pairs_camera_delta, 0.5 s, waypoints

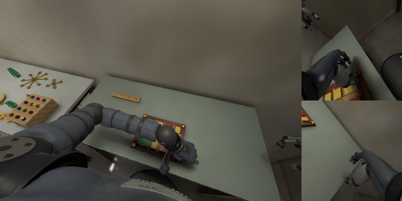R 512 206 433, 0 60 80, -7 -80 60, 54, tips 15 12 124, 24 81 126, 6 81 126, -10 40 66, -21 39 59. L 151 277 541, 0 60 80, -96 -23 18, 15, tips 18 -26 107, 17 -68 108, 6 -45 70, -10 -41 62, -21 -39 56. Base. Camera 634, 0 -60 -80

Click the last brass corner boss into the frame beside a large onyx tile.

R: position x=-1 y=+0 z=+0 rotation rx=-0.1 ry=+0.0 rz=-0.4 grip=+1 thumb thumb_x=+0 thumb_y=+0 thumb_z=+0 index index_x=+0 index_y=+0 index_z=+0 middle middle_x=+0 middle_y=+0 middle_z=+0 ring ring_x=+0 ring_y=+0 ring_z=+0 little little_x=-1 little_y=+0 little_z=+0 | L: position x=+2 y=+15 z=+19 rotation rx=+0.0 ry=+0.0 rz=+0.2 grip=+1 thumb thumb_x=-1 thumb_y=+0 thumb_z=+0 index index_x=+0 index_y=+0 index_z=+0 middle middle_x=+0 middle_y=+0 middle_z=+2 ring ring_x=+0 ring_y=+0 ring_z=+3 little little_x=+0 little_y=+0 little_z=+2 | base forward=+0 left=+0 turn_left=+0.0
